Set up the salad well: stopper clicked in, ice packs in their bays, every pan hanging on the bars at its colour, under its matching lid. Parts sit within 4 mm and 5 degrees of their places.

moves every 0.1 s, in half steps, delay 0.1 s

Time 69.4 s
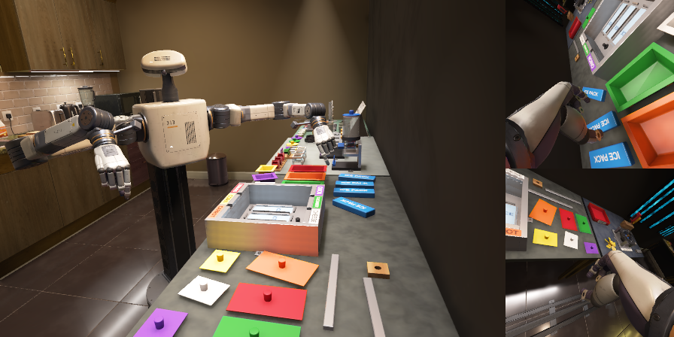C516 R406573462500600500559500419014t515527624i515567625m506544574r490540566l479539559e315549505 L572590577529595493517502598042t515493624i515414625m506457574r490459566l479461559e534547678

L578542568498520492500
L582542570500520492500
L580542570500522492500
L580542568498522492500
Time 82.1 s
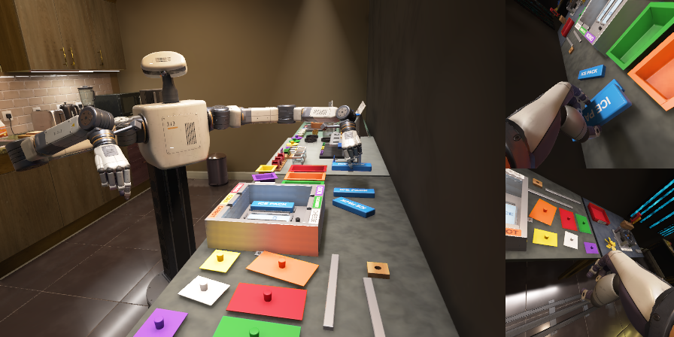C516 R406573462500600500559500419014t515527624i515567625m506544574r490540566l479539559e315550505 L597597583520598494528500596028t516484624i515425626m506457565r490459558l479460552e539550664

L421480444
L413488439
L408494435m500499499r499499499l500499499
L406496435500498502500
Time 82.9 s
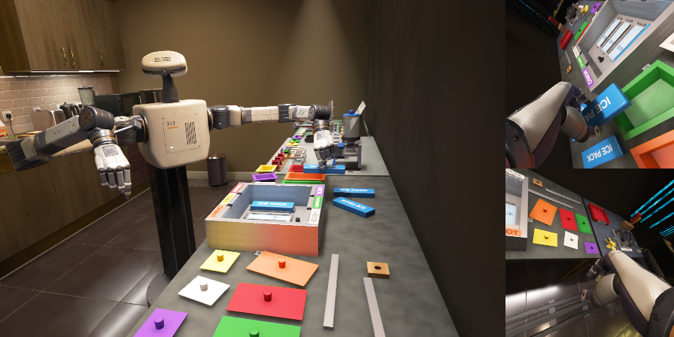C516 R406573462500600500559500419014t515527624i515567625m506544574r490540566l479539559e315550505 L562592558520598495527500596029t516484624i515425626m506455563r490458556l478458551e540549661

L406494435
L406496435
L408496437
L408496435
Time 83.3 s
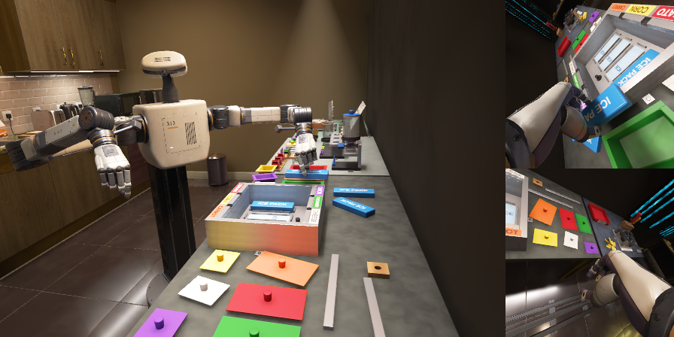C516 R406573462500600500559500419014t515527624i515567625m506544574r490540566l479539559e315550505 L542591544520598495527500596029t516484624i515425626m506455563r490458556l478458551e542550650

L406496435e502498422
L406496435498498500500e498496418
L406494435e493494414
L413502439e489498416
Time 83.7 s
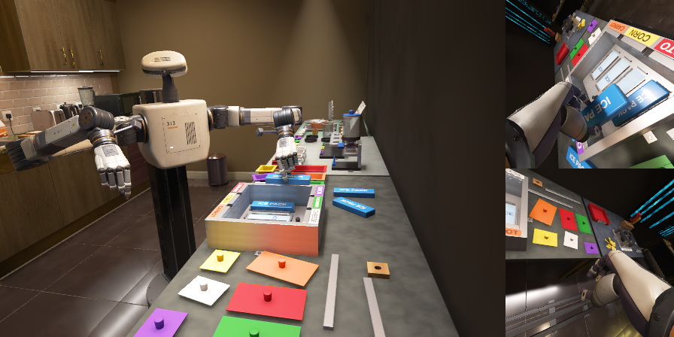C516 R406573462500600500559500419014t515527624i515567625m506544574r490540566l479539559e315550505 L523591530520598494527500596029t516484624i515425626m506455563r490458556l478458551e543550634

L423514446
L444540461
L467570476
L485586489
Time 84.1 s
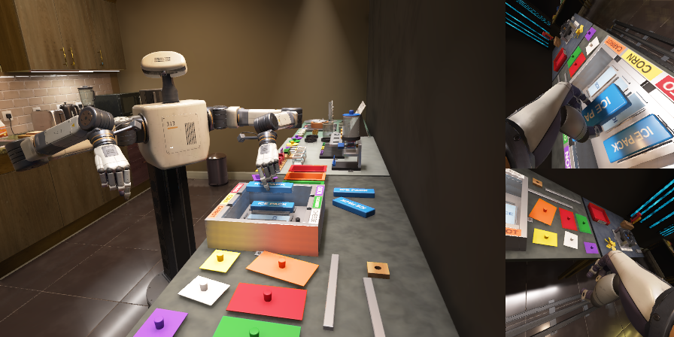C516 R406574462500600500559500419014t515527624i515567625m506544574r490540566l479539559e315550505 L508593519520598494526500596029t516484624i515425626m506455563r490458556l478458551e540551619

L494588498
L498566500
L500530502
hold
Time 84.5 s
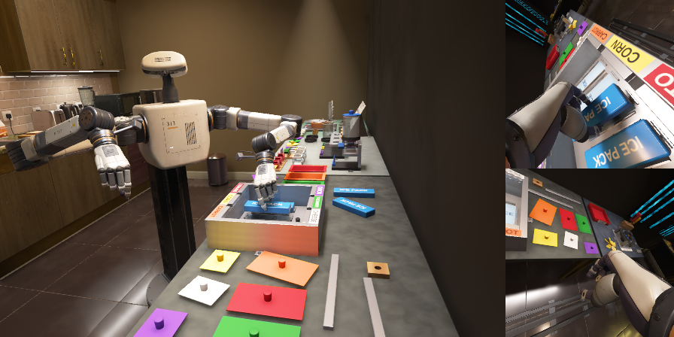C516 R406573462500600500559500419014t515527624i515567625m506544574r490540566l479539559e315550505 L505612517519598494526500596029t516484624i515425626m506455563r490458556l478458551e539560617

hold
L498498500
L500502500
L500512498e500496498
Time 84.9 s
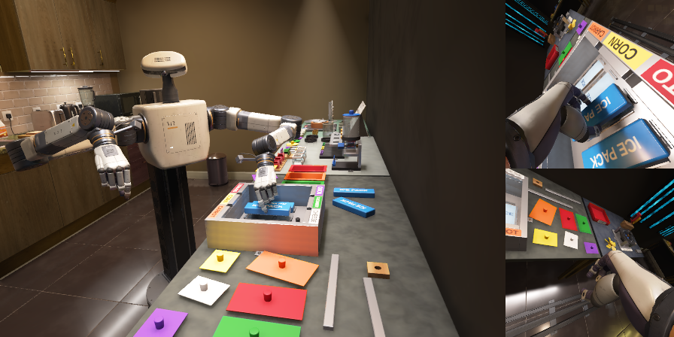C516 R406573462500600500559500419014t515527624i515567625m506544574r490540566l479539559e315550505 L505612517520598494526501596029t516484624i515425626m506455563r490458556l478458551e539560617

L500522498e498502494
L500522498
L500520500
L500508500
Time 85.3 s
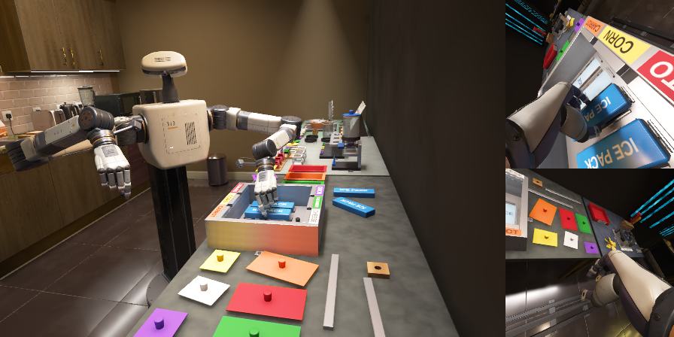C516 R406574462500600500559500419014t515527624i515567625m506544574r490540566l479539559e315550505 L505617517519598494526500596029t516484624i515425626m506455563r490458556l478458551e539561617

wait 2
Lt500489498i501512498
Lt499500500i500501500
Lt500502500i500498500
Lt500503500i500496500
Lt500505500i500493500m500501503r500501502l500501501
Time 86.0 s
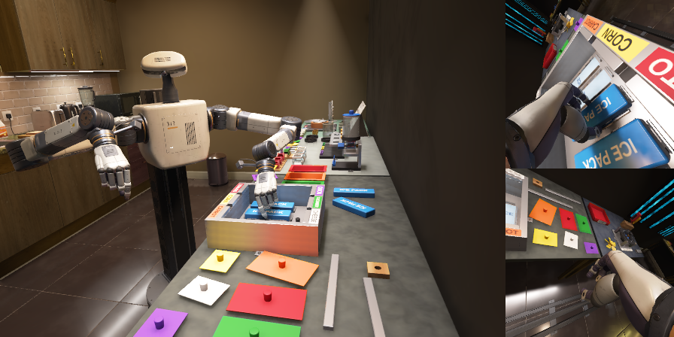C516 R406573462500600500559500419014t515527624i515567625m506544574r490540566l479539559e315550505 L505618517519598494526501596032t515486624i515424626m506455563r490458556l478458551e538562617

Lt500505500m500501506r501503503l501502505
Lt500502500r500501506l500501504
L500488500t500503500i500496500m500500506r500501504l501502504
L500468500m500500505r500500503l501501504
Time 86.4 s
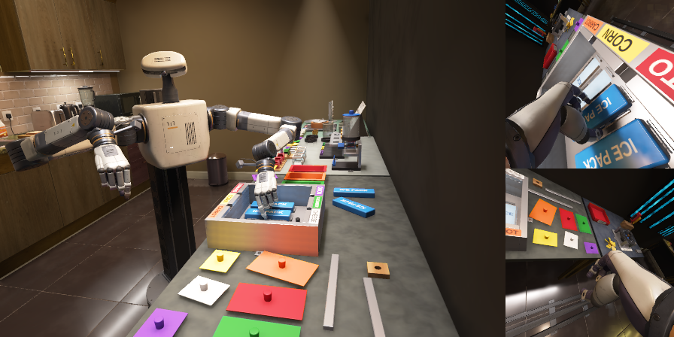C516 R406573462500600500559500419014t515527624i515567625m506544574r490540566l479539559e315550505 L505617517520598494526501596039t515491624i515417626m506456568r490460560l478460554e538562617

L500440500m500501505r500500502l501501504
L500418500r500500502
L508410506r500500502
L523418513502502500500r500500502l500500501
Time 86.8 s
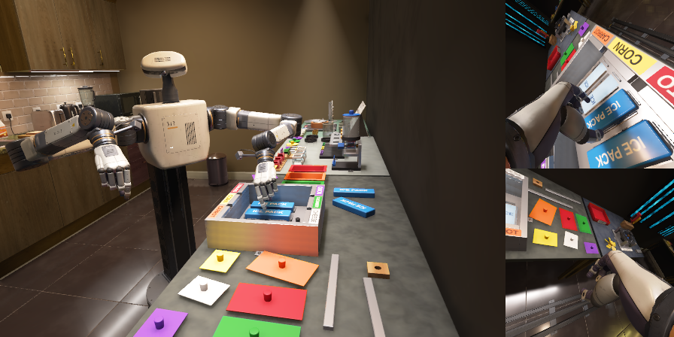C516 R406573462500600500559500419014t515527624i515567625m506544574r490540566l479539559e315550505 L505606517520598494526501596042t515493624i515414626m506457574r490460563l479461559e539557617

L547440525r500500502
L572472538e513478555
L593492549
L599502553
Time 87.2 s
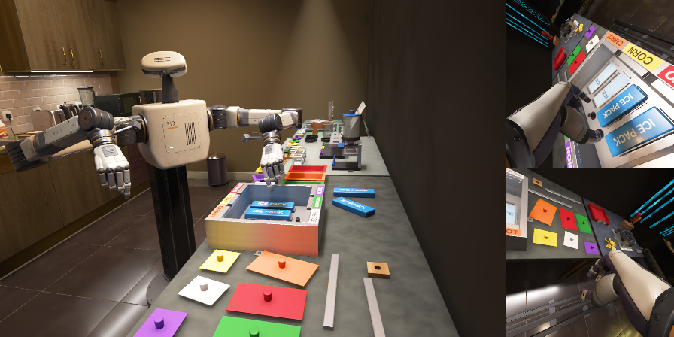C516 R406574462500600500559500419014t515527624i515567625m506544574r490540566l479539559e315550505 L514593522520598494527500596043t515493624i515414626m506457574r490460566l479461559e542550624

L601504553
L601504553
L603504552
L601504555
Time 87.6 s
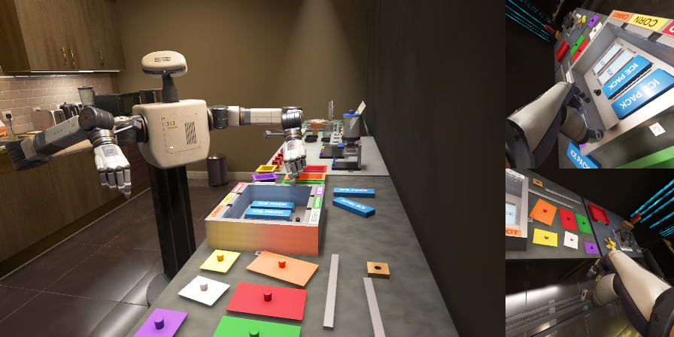C516 R406573462500600500559500419014t515527624i515567625m506544574r490540566l479539559e315550505 L535594533519598494527500596043t515493624i515414626m506457574r490460566l479461560e543551640

L601504555e497498550
L601504553e496492542
L601504553
L601504553
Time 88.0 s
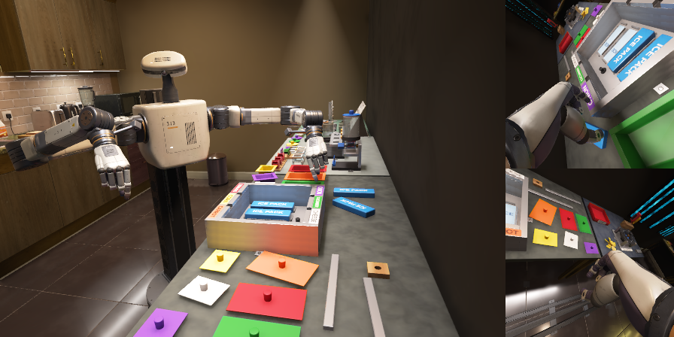C516 R406573462500600500559500419014t515527624i515567625m506544574r490540566l479539559e315550505 L557595545519598494527500596043t515493624i515414626m506457574r490460566l479461560e542551650

L601504553
L601504555
L597508551
L591514547
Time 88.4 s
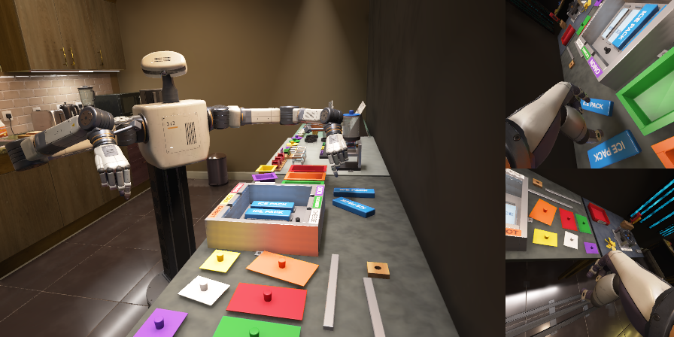C516 R406573462500600500559500419014t515527624i515567625m506544574r490540566l479539559e315550505 L578595556519598494527500596043t515493624i515414626m506457574r490460566l479461560e542551654

L574532538
L554554529e501512488
L531572516
L514578507
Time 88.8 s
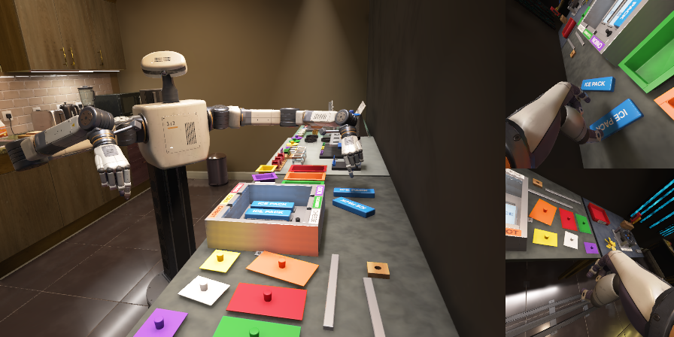C516 R406573462500600500559500419014t515527624i515567625m506544574r490540566l479539559e315550505 L594602565519598494527500596043t515493624i515414626m506457574r490460566l479461560e542554651

L502562502
L500530500
hold
hold
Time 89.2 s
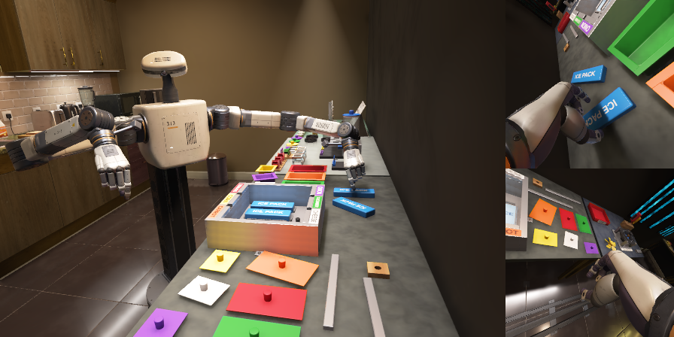C516 R406573462500600500559500419014t515527624i515567625m506544574r490540566l479539559e315550505 L596614566519598495527500596043t515493624i515414626m506457574r490460566l479461560e541558650

hold
L500518500500502498500t500495500i500504500
L500534500
L500536500
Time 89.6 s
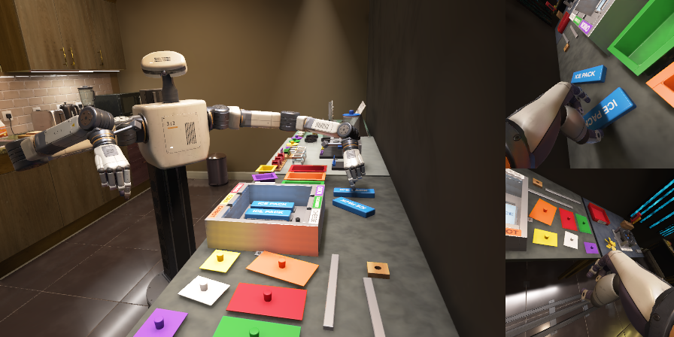C516 R406573462500600500559500419014t515527624i515567625m506544574r490540566l479539559e315550505 L595615566520598494528500596042t515492624i515415626m506457574r490460566l479461560e541558650

L500524498t500496500i500504500
Li500504500
Lt500497500i500505500
L500500502t500497500i500505500
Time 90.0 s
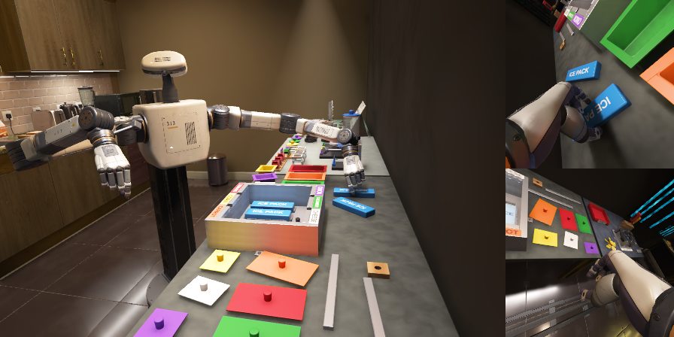C516 R406573462500600500559500419014t515527624i515567625m506544574r490540566l479539559e315550505 L595621565520598494528500596033t515487624i515420626m506457574r490460566l479461560e541561649

Lt500496500i500506500
Lt500496500i500501500
Lt501494499i501508498r500500499
Lt501486498i502516497m500500497r500500497l501500498
Lt501479496i502523495
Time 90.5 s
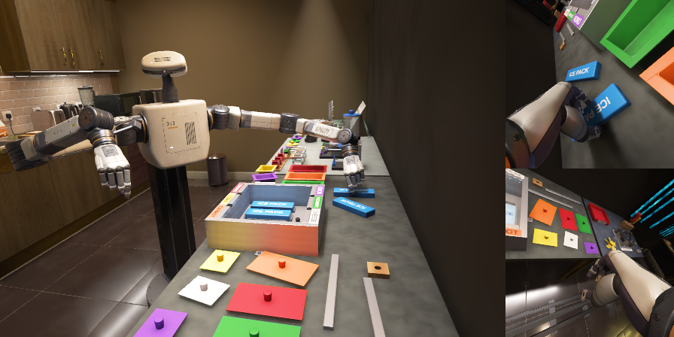C516 R406573462500600500559500419014t515527624i515567625m506544574r490540566l479539559e315550505 L595621566520598494528500596029t515484624i515423625m506457574r490460565l479461559e541561649

Lm500500497r500500497l501500497
L500486500498500500500t501478496i502522495m500500497r500500497l501500497
L500462500m500500497
L498434498496500500500t502477495m500500497r500500497l500500498
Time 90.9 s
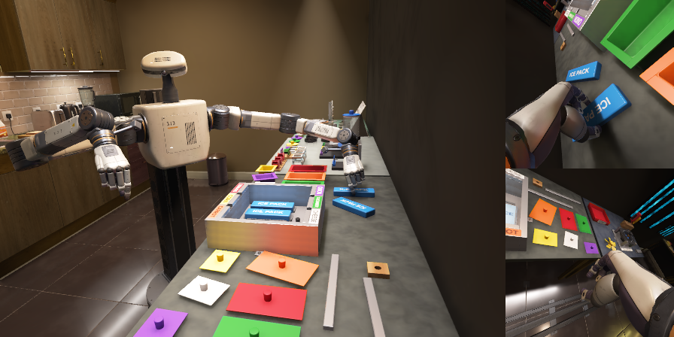C516 R406574462500600500559500419014t515527624i515567625m506544574r490540566l479539559e315550505 L596619566520598494528500596028t515484624i515425625m506457570r490460561l479461556e541560650

L492412492496500502500m500500497r500500497l500500498e503468510
L483408487496500502500e503464510
L475416479494500502500m500500497r500499498l500499498
L462436472
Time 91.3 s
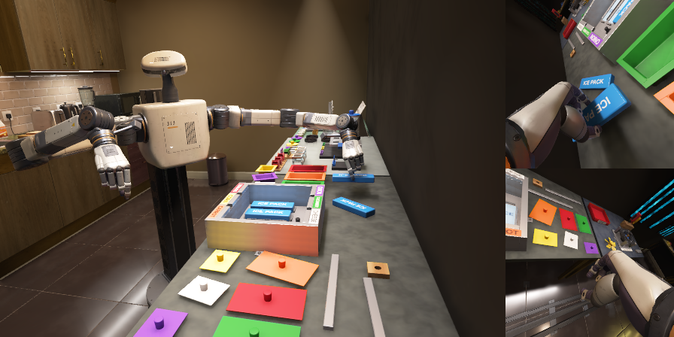C516 R406573462500600500559500419014t515527624i515567625m506544574r490540566l479539559e315550505 L593602564519598491528503596028t516484624i515425625m506457566r490460559l479461554e542555652

L452450463494500502500
L437464451494500502500t500478496m500499498r499499499l500499499
L429476442494498502500
L418486434494500500500
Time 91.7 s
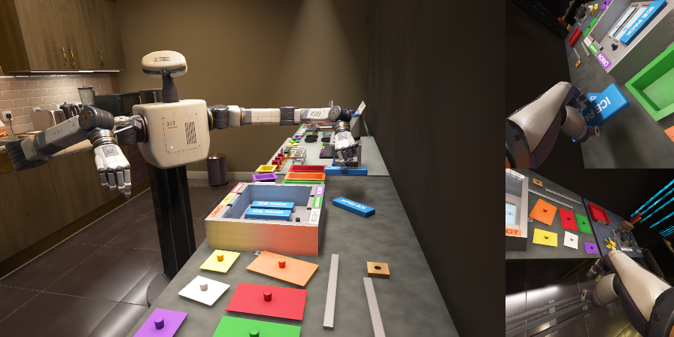C516 R406573462500600500559500419014t515527624i515567625m506544574r490540566l479539559e315550505 L584593556518598488528507596028t515484624i515425625m506457564r490459557l479460552e542552653

L414492433494500502500m500499499r500499499l500499499e503496482
L412496433494500502500e503496478
L414494433494500502500e504494468
L414494433494500502500
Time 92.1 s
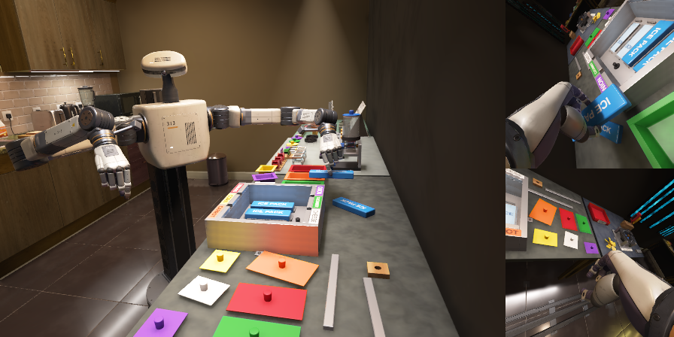C516 R406573462500600500559500419014t515527624i515567625m506544574r490540566l479539559e315550505 L567591542517597484527511596029t515484624i515425625m506455562r490458556l478459551e542552649

L414494431494500502500
L414494433494500500500
L412496433494500500500
L414496433494500502500
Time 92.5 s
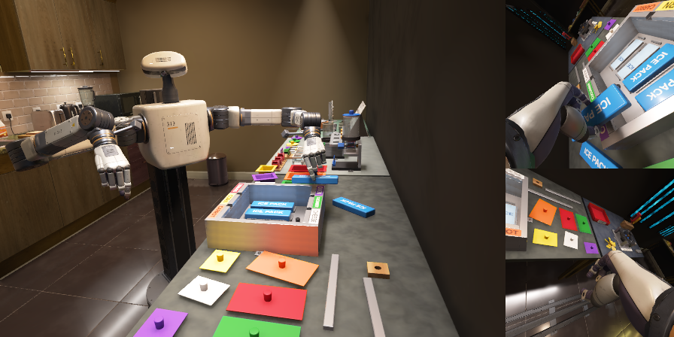C516 R406573462500600500559500419014t515527624i515567625m506544574r490540566l479539559e316550505 L547591525516597480527515595029t515484624i515425625m506455562r490458556l478459551e543552640

L414494433494498502500e495500436
L414494433494498502500e492496434
L414494433494500502500e490494434
L414496433494500502500
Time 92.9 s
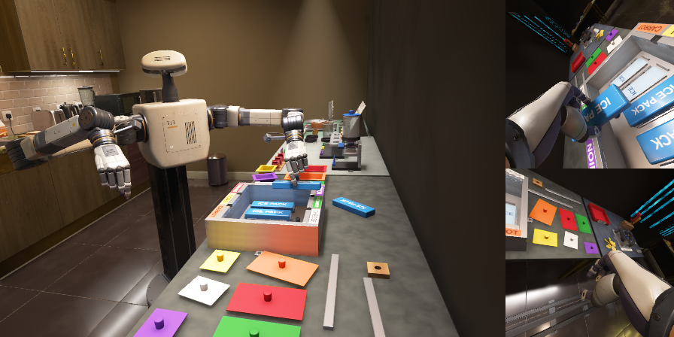C516 R406574462500600500559500419014t515527624i515567625m506544574r490540566l479539559e315549505 L529590511515596476526520595029t515484624i515425625m506455562r490458556l478459551e542552627

L414494431494500500500
L414494433494500500500
L412494433494500502500
L421502438494500502500
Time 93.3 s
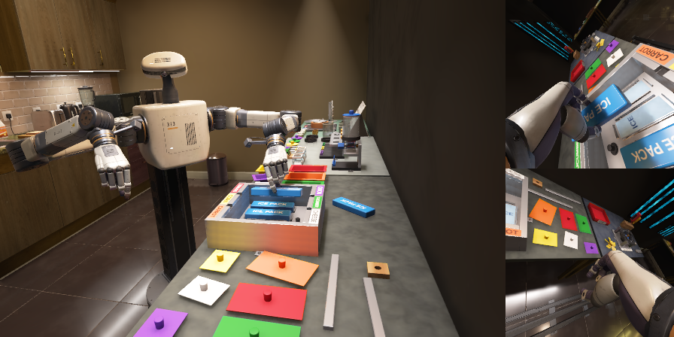C516 R406573462500600500559500419014t515527624i515567625m506544574r490540566l479539559e316550505 L510589496514595472526524594029t515484624i515425625m506455562r490458556l478459551e538552612

L431518446494500500500
L450542461494500500500e476528461
L471570478494498502500e483540481
L487586491494498502500e488550495
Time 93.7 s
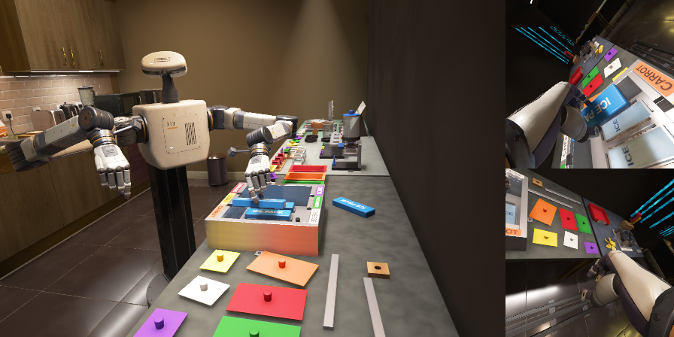C516 R406574462500600500559500419014t515527624i515567625m506544574r490540566l479539559e316550505 L498593486513594469526527593029t515484624i515425625m506455562r490458556l478459551e532557599

L496586494496500500500
L498562494
L496530498
hold
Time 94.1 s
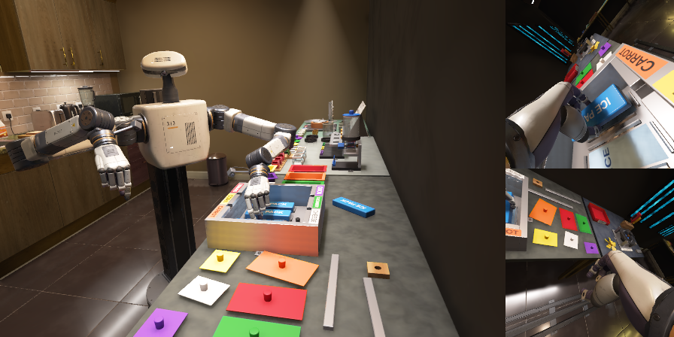C516 R406574462500600500559500419014t515527624i515567625m506544574r490540566l479539559e315550505 L496611484512594467525529592029t515484624i515425625m506455562r490458556l478459551e529566598

L500496502
hold
hold
hold
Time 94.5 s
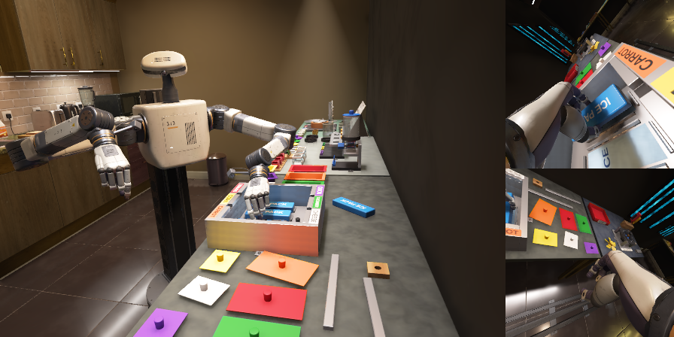C516 R406573462500600500559500419014t515527624i515567625m506544574r490540566l479539559e315550505 L496611484512594467525529592029t515484624i515425625m506455562r490458556l478459551e529567598

L500512498
L500524498
L498526498500500502500
L500516498
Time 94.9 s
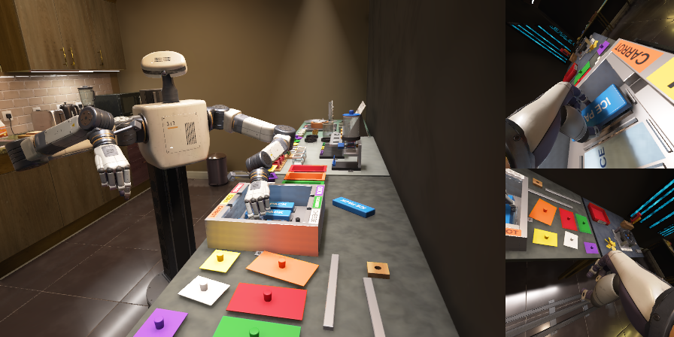C516 R406573462500600500559500419014t515527624i515567625m506544574r490540566l479539559e315550505 L496613483512594467525529592029t515484624i515425625m506455562r490458556l478459551e529568598

L500506500
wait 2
L500498502t501488498i502511498
L500498504t501500500i500501500
Lt500502500i500498500
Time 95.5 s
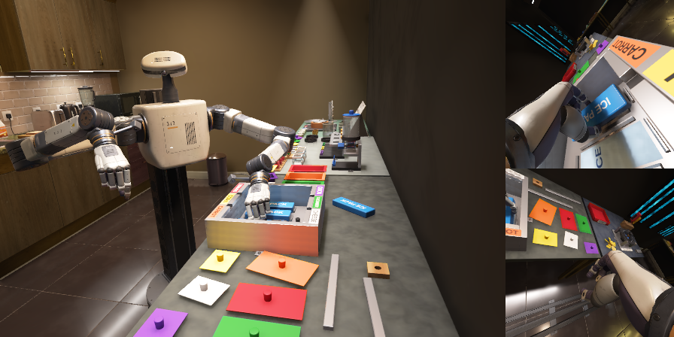C516 R406573462500600500559500419014t515527624i515567625m506544574r490540566l479539559e315550505 L496616483512594467525530592029t514484624i515425625m506455562r490458556l478459551e528570598

Lt500504500i500496500
Lt500506500i500494500m500501503r500501502l500501501
Lt500504500i500495500m500501506l501502503
Lt500502500i500497500m500500507r500501506l501502505
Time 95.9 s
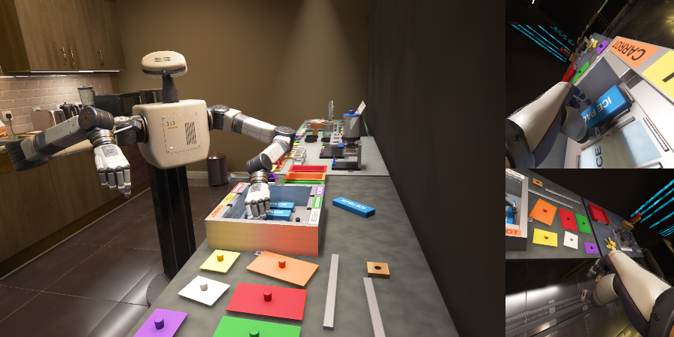C516 R406573462500600500559500419014t515527624i515567625m506544574r490540566l479539559e315550505 L496615484512594467525530592036t515488624i515420625m506455563r490458557l478459551e528570598

L500494502t500505500i500496500m500500506
L502478504t500506500m500500506
L502454504t500504500r500500502l500500502
L500428504500504496500t500501500r500500502
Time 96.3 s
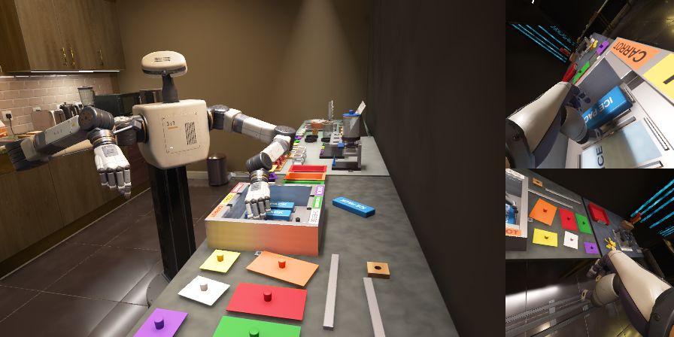C516 R406574462500600500559500419014t515527624i515567625m506544574r490540566l479539559e315550505 L496614484512594467525530592040t515491624i515415625m506456570r490459562l479461556e529569598

L506416508502508494500m500500501r500500502l500500502e516440503
L529428518504512492500r500500502e523434519
L556450529503516490500r500500502l501500502
L580474540503516488500
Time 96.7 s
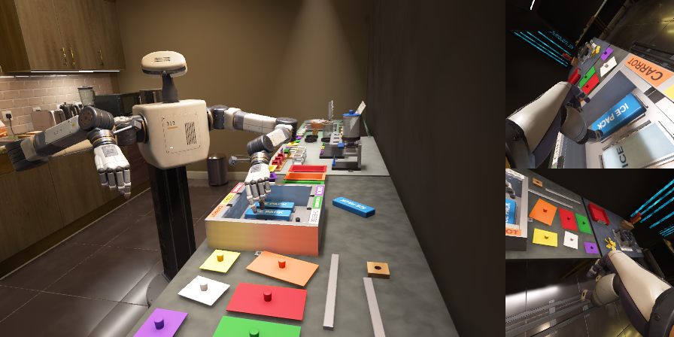C516 R406573462500600500559500419014t515527624i515567625m506544574r490540566l479539559e315550505 L499598486514593467530528591043t515493624i515414625m506456574r490459564l478461558e532558600

L595490549501516488500
L599496551501518488500
L601494551503518488500
L597494551503518488500
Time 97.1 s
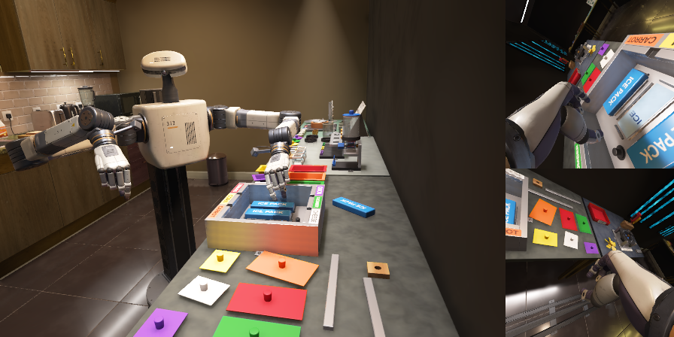C516 R406573462500600500559500419014t515527624i515567625m506544574r490540566l479539559e315550505 L518595496518592466544523587043t515493624i515414625m506456574r490459566l479461560e538553612

L599496553503518488500
L599496551501518488500
L599496551499518486500e508504540
L597496551499518486500e506502536
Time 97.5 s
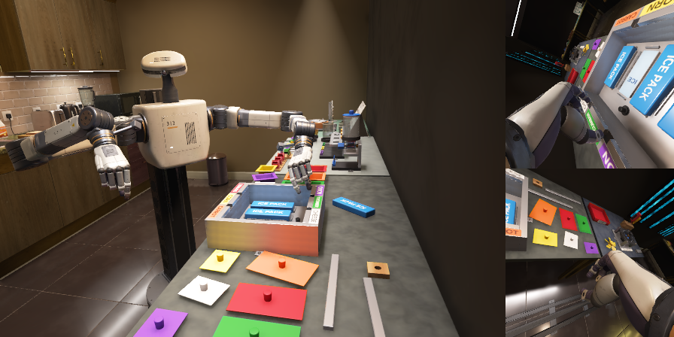C516 R406573462500600500559500419014t515527624i515567625m506544574r490540566l479539559e315550505 L539593507522591466556517581043t515493624i515414625m506456574r490459566l479461560e541555623

L599494553499516486500e504506532
L599496553499516488500e503506520
L599498551499518488500e501502512
L597502549499518486500
